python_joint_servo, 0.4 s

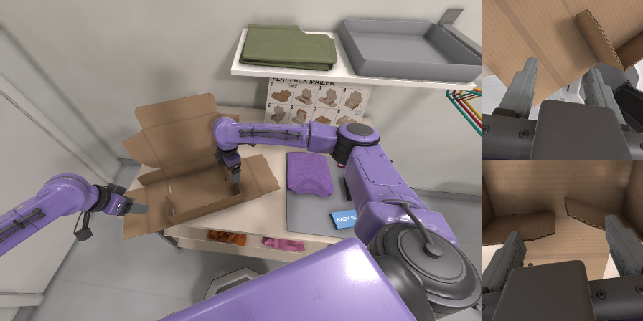R joints 75 36 92 96 -72 -101 -8, 504 -117 869, 2 0 -100, 99 17 2, 92. L joints 79 71 86 119 -75 -69 23, 456 209 898, 16 -33 -93, -70 -70 13, 55. Torso joints 764. Base. Head -20 54. Camera 115 -23 1471, 56 -20 -81, -34 -94 0
right.servo_j([1.308, 0.629, 1.604, 1.672, -1.259, -1.760, -0.145])
right.gripper.move(0.092)
left.servo_j([1.387, 1.233, 1.504, 2.085, -1.303, -1.209, 0.401])
left.gripper.move(0.055)
torso.move(0.764)
base.move(0.000, 0.000, 0.000)
head.move(-0.348, 0.941)

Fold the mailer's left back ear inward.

right.servo_j([1.286, 0.619, 1.598, 1.641, -1.272, -1.742, -0.164])
right.gripper.move(0.094)
left.servo_j([1.324, 1.198, 1.482, 1.735, -1.188, -0.930, 0.501])
torso.move(0.763)
head.move(-0.350, 0.940)
